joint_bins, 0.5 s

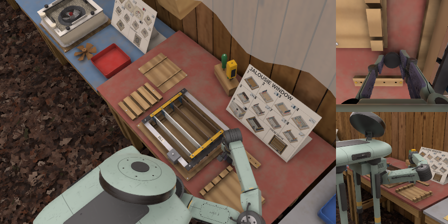R joints 70 104 -75 129 -70 92 -119, 579 -15 30, 0 0 -100, 0 100 0, 36. Torso joints 584. Base. Camera 86 -420 1520, 25 47 -85, 77 -63 -12

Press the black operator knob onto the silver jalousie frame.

128 128 128 128 128 128 128 58 128 128 128 128
